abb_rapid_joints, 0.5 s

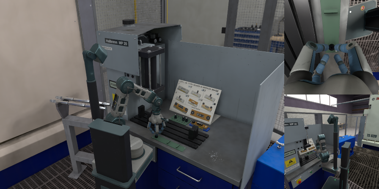R joints -72 108 12 122 0 46 -156, 371 -27 45, 0 1 -100, -50 87 1, 31, tips 0 -25 158, 25 0 157, 0 25 157, -25 0 158. Torso joints 571. Base. Camera -967 -645 1034, 80 43 -42, 46 -89 -4
MoveAbsJ [-71.8,107.6,12.2,122.2,-0.4,45.9,-155.6], vmax, fine, tool0;
g_MoveTo 30.7;
Set_thumb [0.0,-25.1,157.7];
Set_index [25.1,0.0,157.0];
Set_middle [0.0,24.7,157.0];
Set_ring [-24.7,0.0,157.8];
Set_torso [571.0];
Set_base [0.0,0.0,0.0];

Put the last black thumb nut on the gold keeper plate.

MoveAbsJ [-71.9,107.6,13.5,122.8,-0.3,44.0,-156.9], vmax, fine, tool0;
g_MoveTo 30.6;
Set_thumb [0.0,-25.3,157.8];
Set_index [25.2,0.0,157.0];
Set_middle [0.0,24.7,156.9];
Set_ring [-24.6,0.0,157.9];
